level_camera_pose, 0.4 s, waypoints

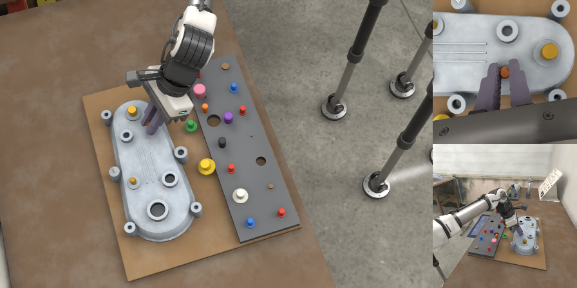R -152 1064 533, -44 86 -26, -51 1 86, 12. Base. Camera 1134, -1 91 42, 100 1 0
R462766383456586474449501586012 B500500500

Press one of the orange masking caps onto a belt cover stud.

R462770383459588476449500586005
